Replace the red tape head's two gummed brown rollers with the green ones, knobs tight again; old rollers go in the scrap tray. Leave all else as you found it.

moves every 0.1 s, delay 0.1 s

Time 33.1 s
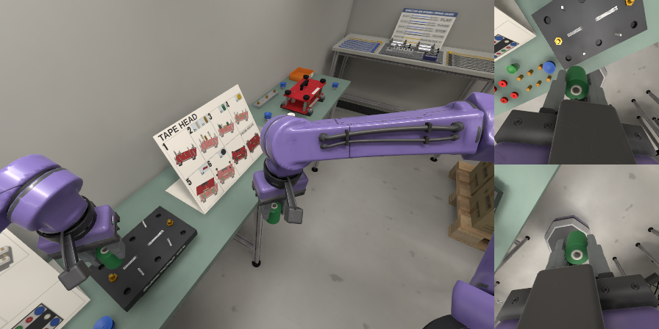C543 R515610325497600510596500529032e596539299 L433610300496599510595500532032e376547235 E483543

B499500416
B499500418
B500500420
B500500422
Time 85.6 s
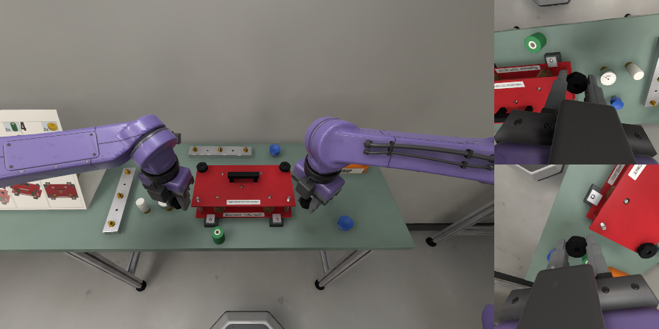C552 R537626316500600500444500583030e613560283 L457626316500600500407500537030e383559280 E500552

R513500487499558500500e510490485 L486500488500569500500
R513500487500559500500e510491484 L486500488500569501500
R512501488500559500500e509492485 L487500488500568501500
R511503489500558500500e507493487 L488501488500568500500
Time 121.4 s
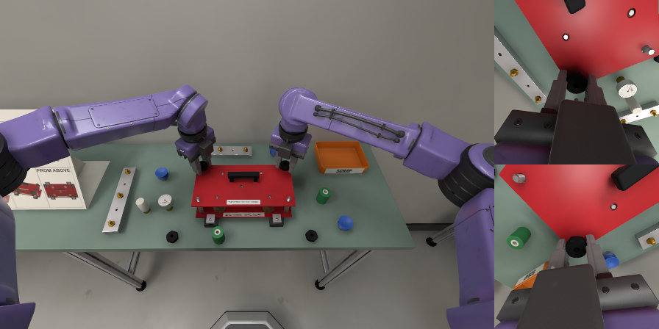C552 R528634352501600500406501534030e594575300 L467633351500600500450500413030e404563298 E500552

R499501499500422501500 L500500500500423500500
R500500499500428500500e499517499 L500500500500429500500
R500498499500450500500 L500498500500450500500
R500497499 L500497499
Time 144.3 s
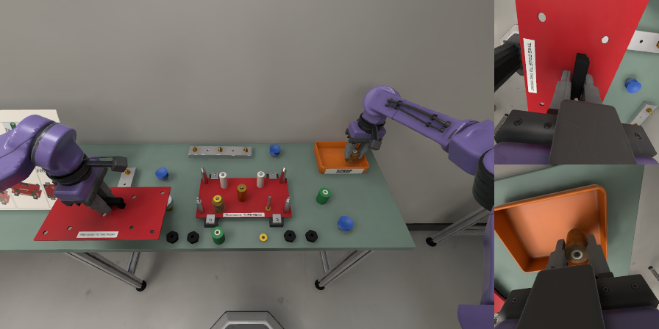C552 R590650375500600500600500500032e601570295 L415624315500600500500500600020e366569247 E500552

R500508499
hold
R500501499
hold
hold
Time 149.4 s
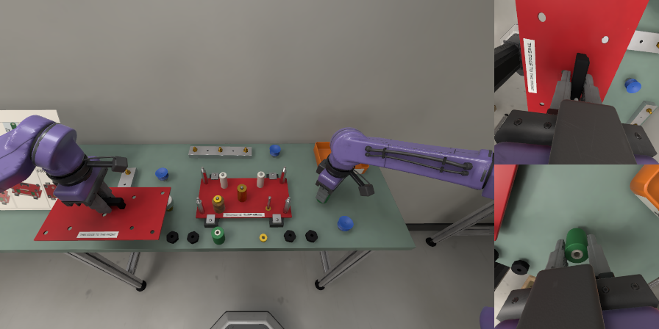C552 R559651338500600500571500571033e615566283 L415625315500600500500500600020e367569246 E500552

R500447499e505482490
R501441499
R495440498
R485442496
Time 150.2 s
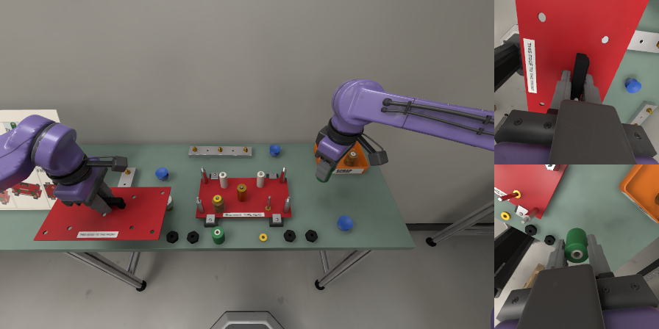C552 R548619335501600500571500571033e613553281 L415624315500600500500500600020e366569247 E500552

R434499484
R434500483
R440505485e460492523
R452515487
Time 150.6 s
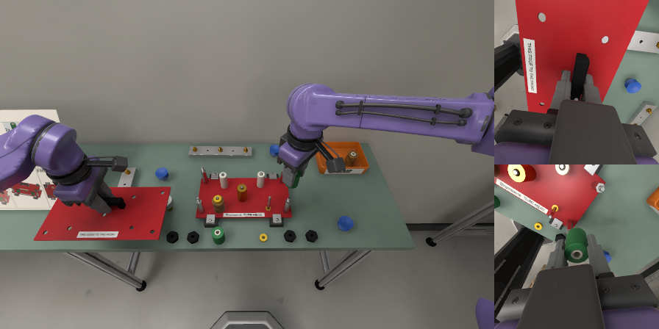C552 R526619330501600500571499571033e600547290 L415624315500600500500500600020e367569247 E500552

R468523492
R484525495
R494521498
R499517499
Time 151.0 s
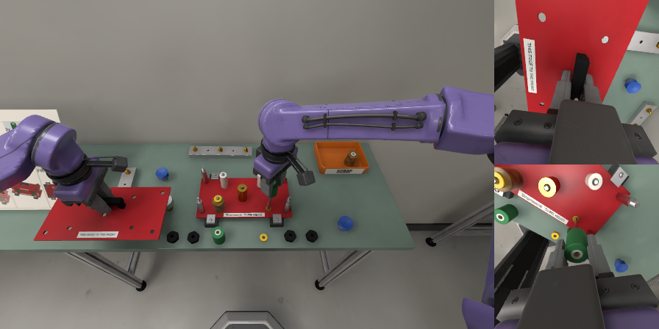C552 R516626328501600500571500571033e590548296 L415625315500600500500500600020e367569247 E500552

R500514499501500501500
R501513500
R501511500e503509502
hold
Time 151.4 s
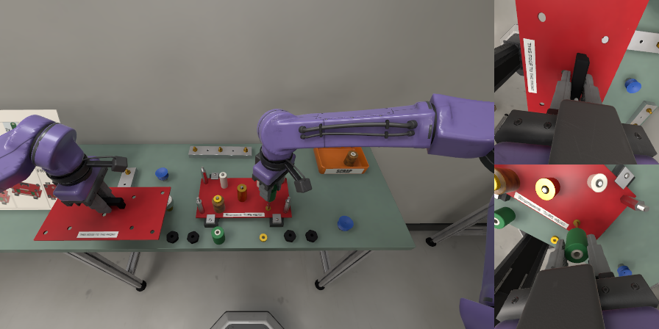C552 R515631328500600500571500571033e590550297 L415625315500600500500500600020e367569247 E500552

R500504500
hold
hold
hold
R500507500
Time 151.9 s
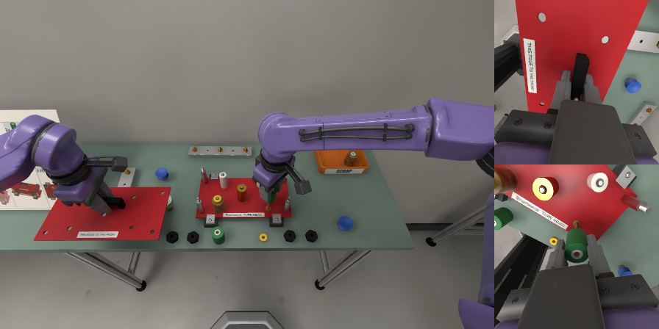C552 R516632328500600500571500571033e590552297 L415624315500600500500500600020e366569247 E500552

R500516500
R500525500
R500529500
R500527500
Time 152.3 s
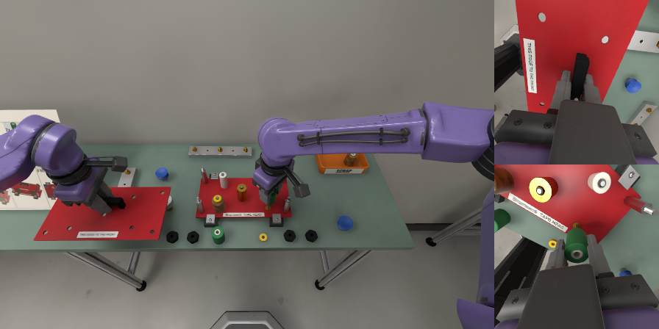C552 R516636328500600500571500571033e589554298 L415624315500600500500500600020e366569247 E500552

R500522500e499513504
R500517500
R500513500
R500508500
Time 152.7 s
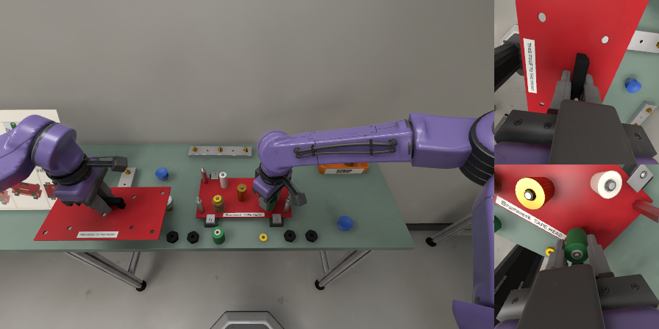C552 R516644328500600500571500571033e588558300 L415624315500600500500500600020e367569247 E500552

hold
hold
hold
R500500500500500500514
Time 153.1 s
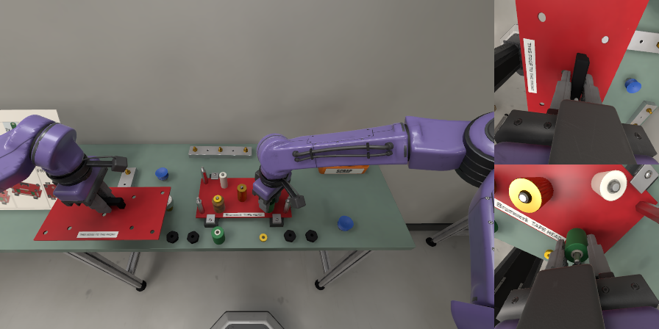C552 R516647328500600500571500571033e588559300 L415624315500600500500500600020e367569247 E500552

hold
hold
hold
R501498499
R501489499
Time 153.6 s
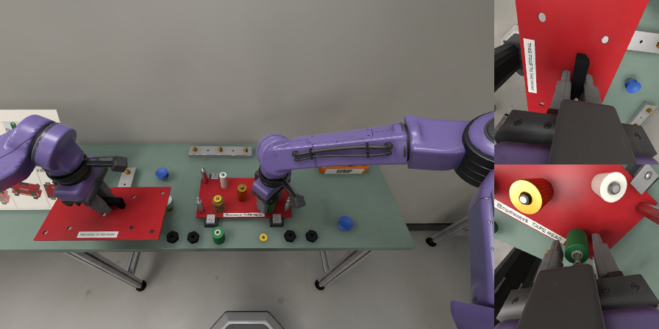C552 R516647328500600500571500571047e588559300 L415625315500600500500500600020e367569247 E500552

R501478499
R500465499e507484493
R499457496500500500496
R496464480
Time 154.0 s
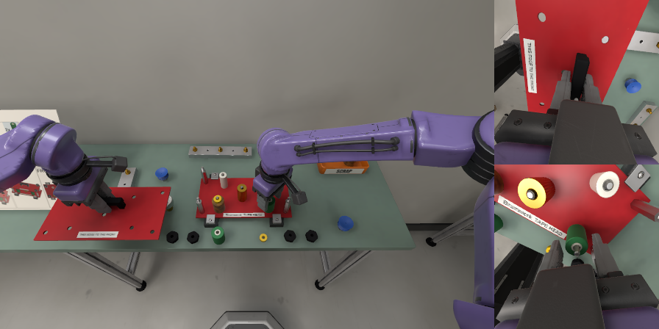C552 R516641328500600500571500571047e589556299 L415625315500600500500500600020e367569247 E500552

R493477462500499500497
R490493448e501486495
R490505445e496494499
R493525459e494506505
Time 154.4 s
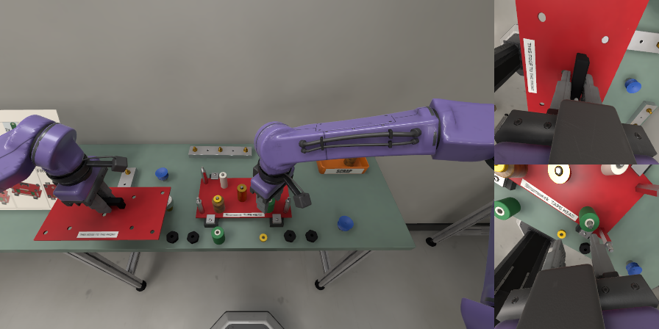C552 R513632316500600501570499571040e590549296 L415625315500600500500500600020e367569247 E500552

R496544477e491519511
R499554491e490527513
R500553498e489530513
R501543500
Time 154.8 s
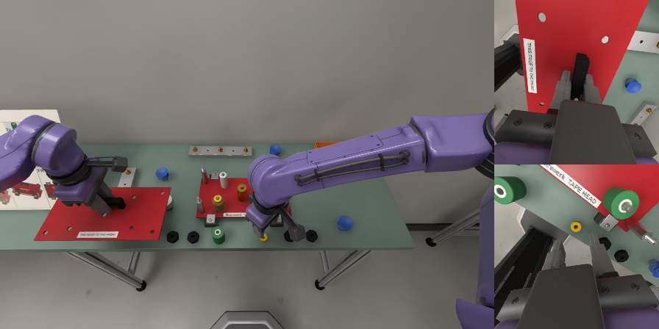C552 R511643308500600500570499571040e587553299 L415625315500600500500500600020e367569247 E500552

R501531499
R500518499
hold
hold
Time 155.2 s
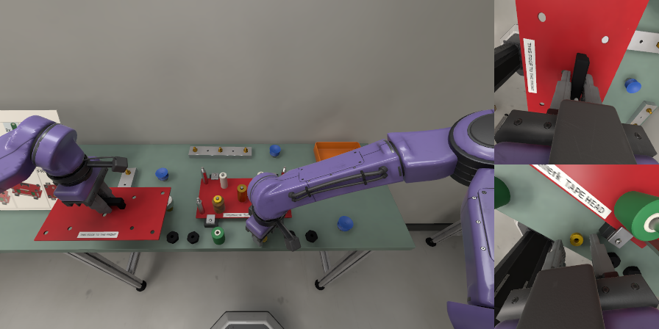C552 R512655308500600500570500571040e585560302 L415625315500600500500500600020e367569247 E500552

hold
hold
R501506499
R501512499
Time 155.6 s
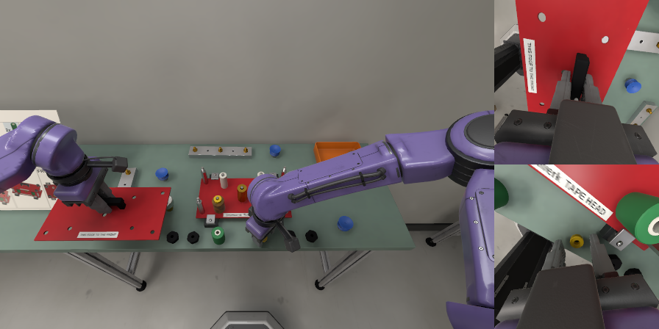C552 R511656308500600500570500571040e585560302 L415625315500600500500500600020e367569247 E500552

R501512499
hold
hold
hold
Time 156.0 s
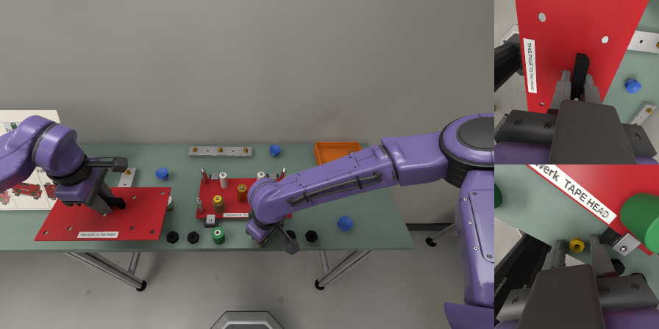C552 R512659307500600500570500571040e584562302 L415625315500600500500500600020e367569247 E500552

hold
R500500499500501500460
hold
hold
hold
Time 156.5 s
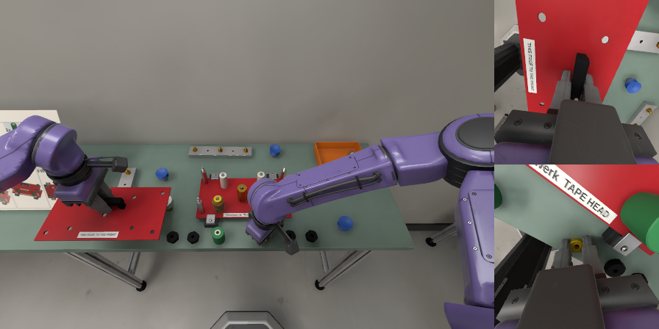C552 R511660307500600500571500571020e584562302 L415625315500600500500500600020e367569247 E500552

R501495500
R501485500e505494497
R501473500e509486494
R500461499e509479492
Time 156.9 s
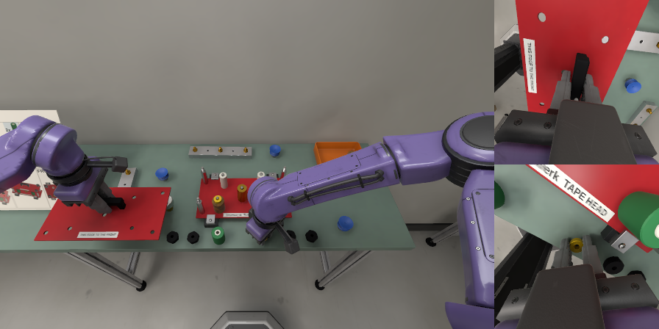C552 R512657307500600500571500571020e584561302 L415625315500600500500500600020e367569247 E500552

R500452499e509474490
R500448499e510471488
R501448504e510472487
R503450512e510477487
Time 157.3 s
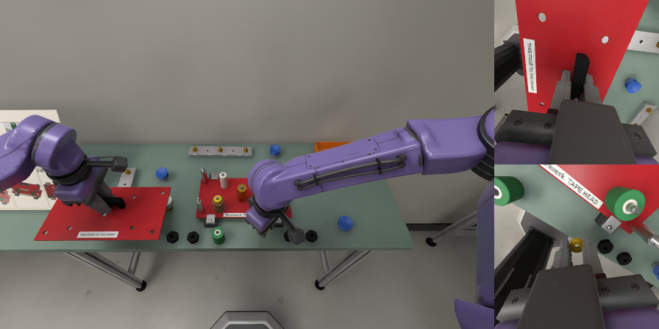C552 R511641307500600501571500571020e588553299 L415625315500600500500500600020e367569247 E500552

R506460526e508486491
R509475542e506497496
R510492548e502507502
R510504545
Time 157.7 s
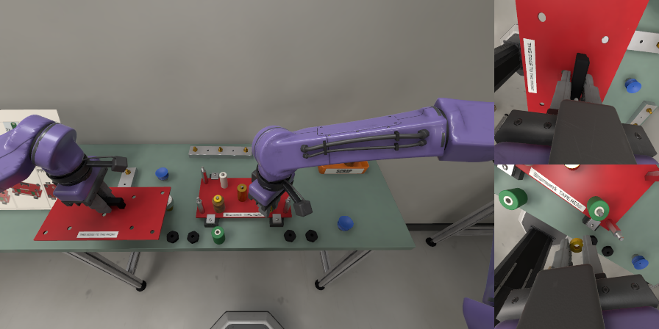C552 R513629317500600500571500571020e591548296 L415624315500600500500500600020e367569247 E500552

R508511533
R504514518
R502514507
R500513501
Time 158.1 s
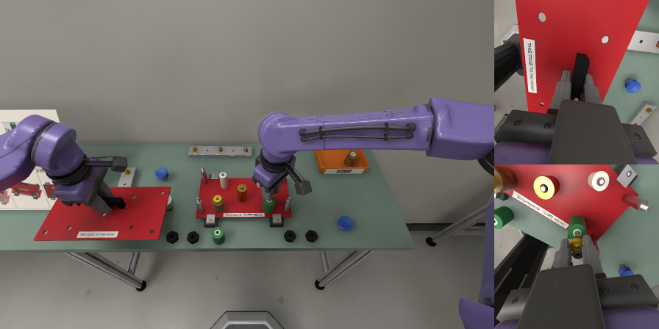C552 R516632327500600500571500571020e590551297 L415624315500600500500500600020e367569246 E500552

R501513500
R501513499
R501510500
hold
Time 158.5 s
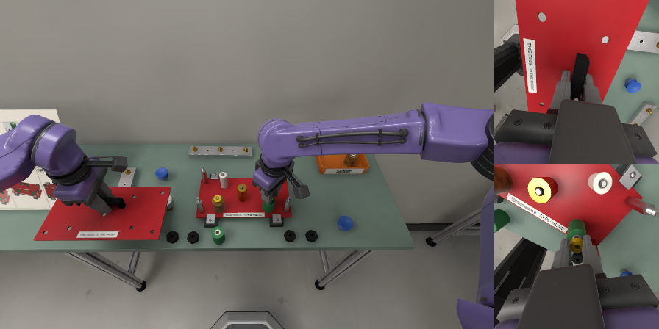C552 R516637328500600500571500571020e589553298 L415624315500600500500500600020e367569247 E500552

R500502499
hold
hold
hold
R500504499
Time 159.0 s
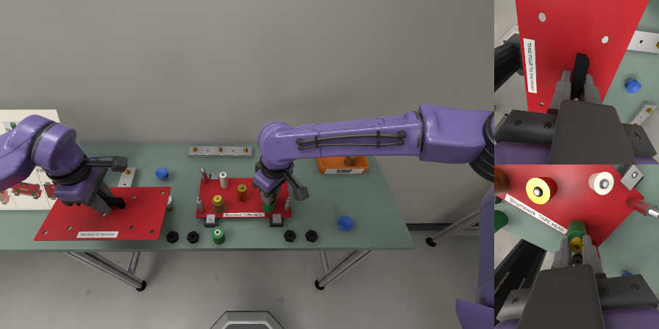C552 R516638328500600500571500571020e589554298 L415624315500600500500500600020e367569247 E500552

R500507499
R500507499e501507502
hold
hold
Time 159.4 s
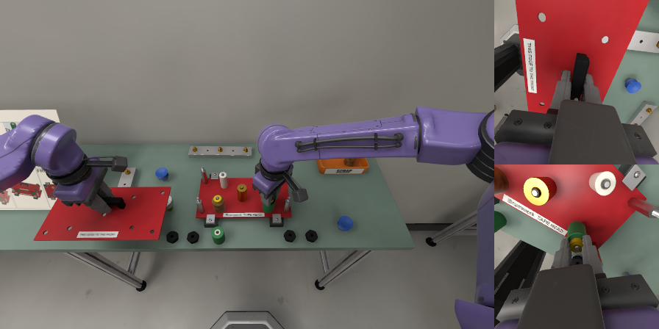C552 R516640327500600500571500571020e589556299 L415625315500600500500500600020e367569247 E500552

hold
hold
R500500500500500500514
hold
hold
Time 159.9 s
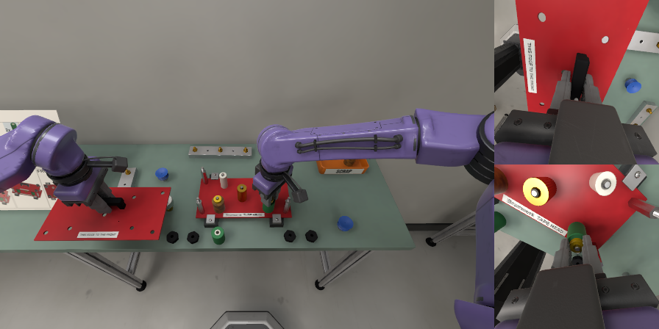C552 R516640327500600500571500571032e589556299 L415625315500600500500500600020e367569247 E500552

hold
R501494499
R501484499
R495473499
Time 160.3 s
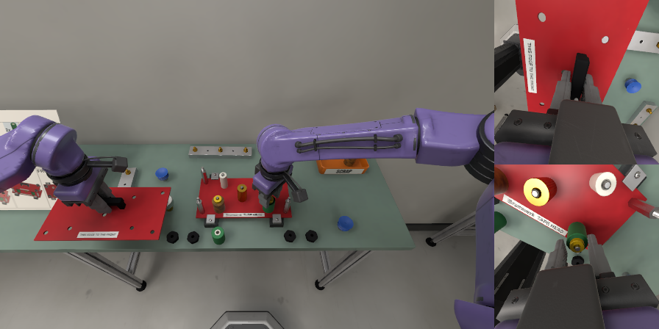C552 R516639327500600500571500571034e589556299 L415625315500600500500500600020e367569247 E500552

R485467500
R470471499e477487504
R454482499e462493510
R443492499500500500503e451499513
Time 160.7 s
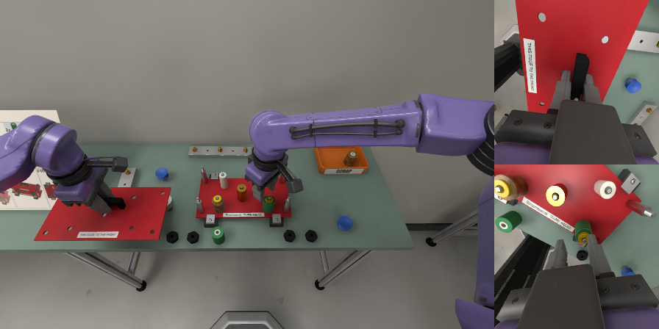C552 R507629328500600500571500571034e583550300 L415624315500600500500500600020e366569247 E500552

R437498499e444502513
R437502499500500501504e443505510
R441507499e445509507
R454514498e456513505
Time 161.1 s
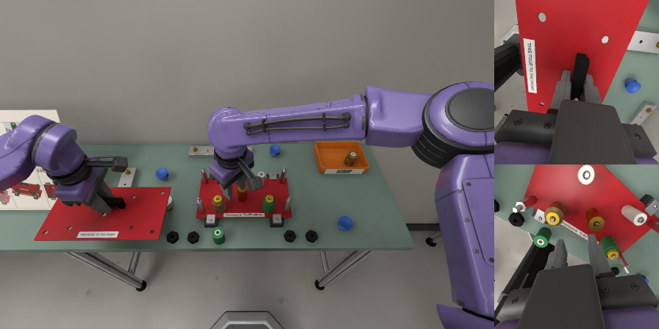C552 R489629328501600500571500571036e569550303 L415625315500600500500500600020e367569247 E500552

R472523499e472515504
R488527500e487516504
R498526500e495515504
R501519500
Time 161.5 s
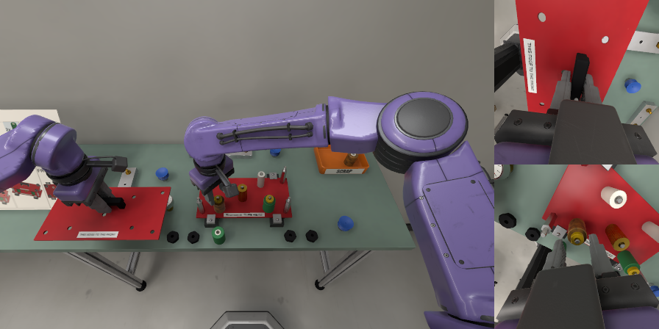C552 R480636327500600500571500571038e557555304 L415625315500600500500500600020e367569247 E500552

R501511499
hold
hold
hold
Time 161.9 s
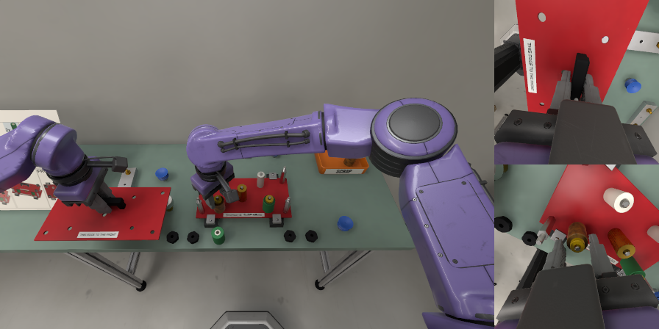C552 R480640327500600500571500571038e556558305 L415625315500600500500500600020e367569247 E500552

R501500500
hold
hold
R501500500500500500462
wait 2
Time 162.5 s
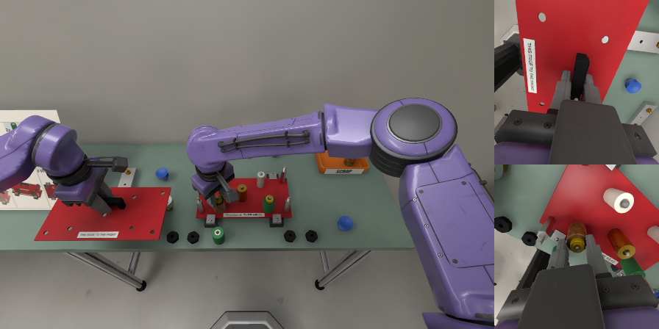C552 R480640328500600500571500571020e556558305 L415625315500600500500500600020e367569247 E500552

hold
R500494499
R500484499
R505475496
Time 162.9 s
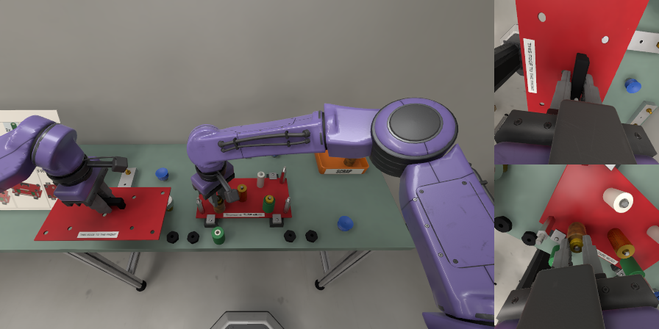C552 R480639327500600500571500571020e556558305 L415625315500600500500500600020e367569247 E500552

R513470491
R527474483e530480494
R541483475e543483493
R552492469e552486490
